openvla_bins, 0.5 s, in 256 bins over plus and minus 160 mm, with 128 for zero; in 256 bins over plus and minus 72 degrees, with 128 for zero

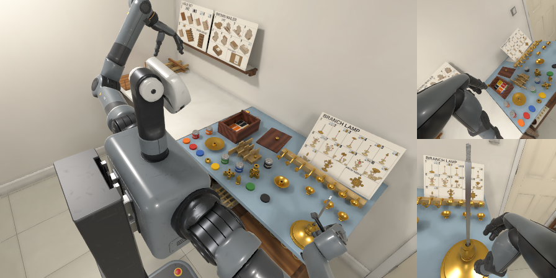R 449 368 930, -14 39 91, 97 -14 21, 54, tips 17 11 124, 27 83 125, 6 81 124, -13 40 66. L -180 -393 1065, -4 77 64, -90 24 -36, 96, tips 17 13 122, 29 -106 123, 6 -107 125, -18 -107 121. Base. Camera 966, 5 -77 -63

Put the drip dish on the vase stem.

128 128 128 128 128 128 187 129 111 127 130 144 127 128 101 90 128 128 128 128 128 128 128 128 128 255 128 128 128 128 128 128 128 128 128 128 128 128 128 128 128
